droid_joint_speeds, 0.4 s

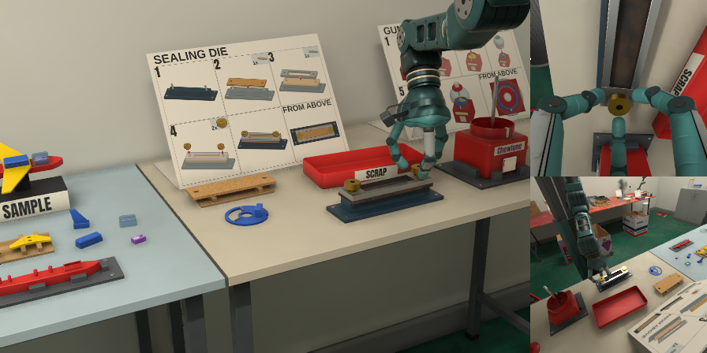R joints 38 39 38 5 -110 9, 431 -267 69, 7 -8 -99, 68 -72 10, 41, tips 0 -28 152, 25 14 153, -25 14 152. Torso joints 810. Base. Camera -109 801 517, 61 -70 -37, -76 -65 -4

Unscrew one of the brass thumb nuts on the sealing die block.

[0.16, -0.27, 0.51, 0.90, 0.35, 1.90, 0.72, 0.000, 0.000, 0.000, 0.000, 0.000, 0.000, 0.000, 0.000, 0.000, 0.000, 0.000, 0.000, 0.000]
